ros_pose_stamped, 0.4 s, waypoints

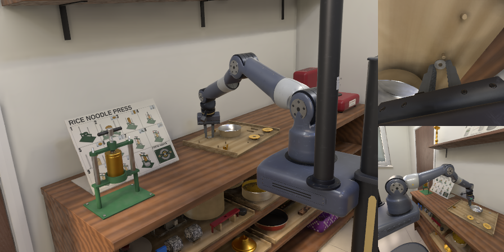R 720 -202 26, 15 -15 -98, 71 70 0, 23. Base. Camera -468 1009 597, 71 -64 -29, -68 -73 -7
pose: {position: {x: 0.7203, y: -0.2022, z: 0.0258}, orientation: {x: 0.384, y: 0.917, z: -0.041, w: 0.098}}
gripper: {position: 0.0226}
base: {forward: 0.0000, left: 0.0000, turn_left: 0.000}

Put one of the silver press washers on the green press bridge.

pose: {position: {x: 0.7202, y: -0.2023, z: 0.0358}, orientation: {x: 0.384, y: 0.917, z: -0.040, w: 0.098}}
gripper: {position: 0.0128}
base: {forward: 0.0001, left: 0.0001, turn_left: 0.001}
